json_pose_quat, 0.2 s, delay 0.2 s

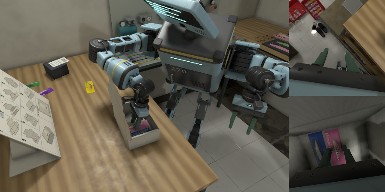R 498 -119 841, 18 -15 -97, -63 -77 0, 37. L 421 314 962, 34 0 -94, -1 -100 0, 54. Base. Camera 1051 232 1550, -68 -37 -63, -47 88 -1
{"right": {"position": [0.498, -0.119, 0.841], "rotation": [0.041, 0.936, -0.333, 0.110], "gripper": 0.037}, "left": {"position": [0.421, 0.314, 0.962], "rotation": [0.000, -0.985, 0.005, -0.171], "gripper": 0.054}, "base": [0.000, 0.000, 0.000]}

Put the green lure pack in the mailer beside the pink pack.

{"right": {"position": [0.498, -0.118, 0.883]}}
